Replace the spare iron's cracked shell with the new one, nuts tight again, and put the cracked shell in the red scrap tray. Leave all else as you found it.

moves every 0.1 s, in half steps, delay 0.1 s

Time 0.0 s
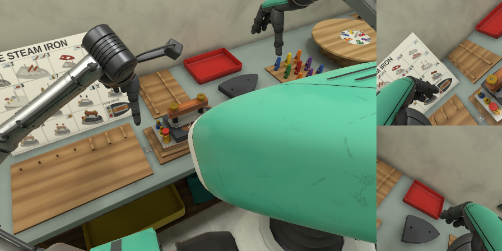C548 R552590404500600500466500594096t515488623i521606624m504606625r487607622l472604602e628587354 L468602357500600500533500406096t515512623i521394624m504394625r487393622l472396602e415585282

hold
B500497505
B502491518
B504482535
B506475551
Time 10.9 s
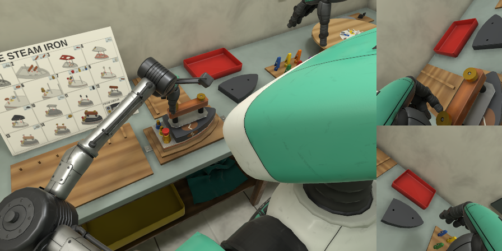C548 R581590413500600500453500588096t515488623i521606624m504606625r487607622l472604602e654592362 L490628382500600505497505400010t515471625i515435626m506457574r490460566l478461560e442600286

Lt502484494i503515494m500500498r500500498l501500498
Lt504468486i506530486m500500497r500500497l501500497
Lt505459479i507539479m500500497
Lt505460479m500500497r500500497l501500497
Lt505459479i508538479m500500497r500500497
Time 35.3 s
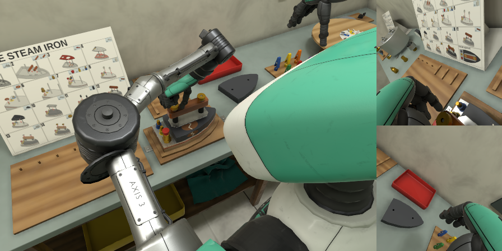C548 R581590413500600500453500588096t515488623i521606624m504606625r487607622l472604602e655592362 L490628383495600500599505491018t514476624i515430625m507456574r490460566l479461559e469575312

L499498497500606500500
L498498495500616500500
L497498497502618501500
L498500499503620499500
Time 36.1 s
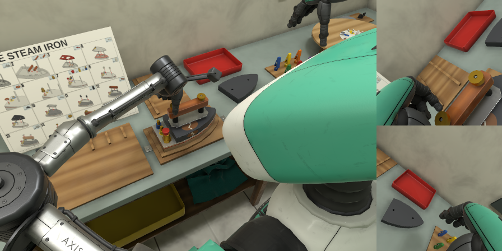C548 R581590413500600500453500588096t515488623i521606624m504606625r487607622l472604602e654592362 L490628382498600504496504400018t514476624i515430625m507456574r490460566l478461559e442579284

L497498501501596496500
L497498503501596498500
L497500503501596498500e511576536
L499502502499600497500t501495500i500504500
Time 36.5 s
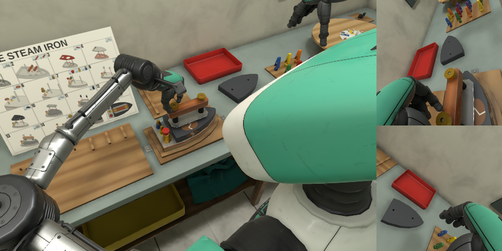C548 R581590413500600500453500588096t515488623i521606624m504606625r487607622l472604602e654592362 L490628383502600504434504425018t514476624i515430625m507456574r490460566l478461559e442591286

L499504502499608497500i500509500
L501500503501594498500i500504500
L502500501501554498500t500496500i500505500
Li500503499
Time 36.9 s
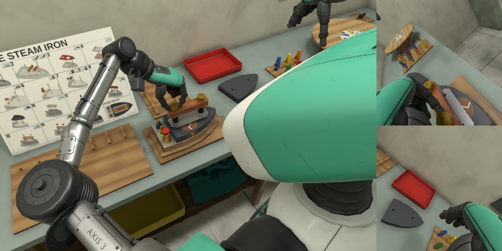C548 R581590413500600500453500588096t515488623i521606624m504606625r487607622l472604602e654592362 L490628383505600502403506475013t516473625i515435626m507456574r490460566l478461559e450597299

Lt500489497i501509497m500500498r500500498l501500498
Lt501487496i502512496m500500497r500500497
L500500500499476502500t501493498i501507498l501500497
L501498498499430502500t501492498i501508498m500500497r500500497
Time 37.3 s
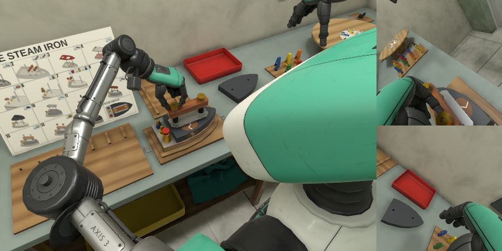C548 R581590413500600500453500588096t515488623i521606624m504606625r487607622l472604602e655592362 L490628383505600502404505471011t515472624i515436625m507456572r490460564l479461557e449597298

L499498496500396500500t501489497i501509497m500500497r500500497l501500498e447478420
L500496494501392498500t503487497i502510497m500500497l500500498
L501496496503398499500t504485496i502513496m500500497r500500497l500500498
L503496499502402501500t505485496i503516495m500500497l500500498
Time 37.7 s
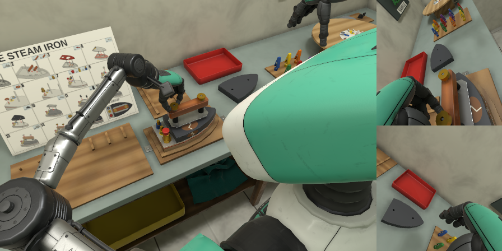C548 R581590413500600500453500588096t515488623i521606624m504606625r487607622l472604602e655592362 L490629383502600504455505411009t513470624i515436625m507456568r490460560l479460554e441592285

L503496497502404501500i502516495m500500497r500499497l500499498
L503496497500402500500m500500497l500499498
L505496498500394500500m500500497r500499498l500499498
L504496499502386501500
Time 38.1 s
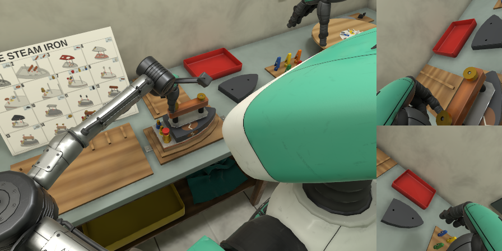C548 R581590413500600500453500588096t515488623i521606624m504606625r487607622l472604602e654592362 L489629382499600504515504401009t514470624i515436625m507456564r490459558l478459552e443584287

L504496499502380501500
L504496501501376503500m500499499r500499499l500499499e572476591
L504496501499374502500e588482596
L506496502499372502500e603460587
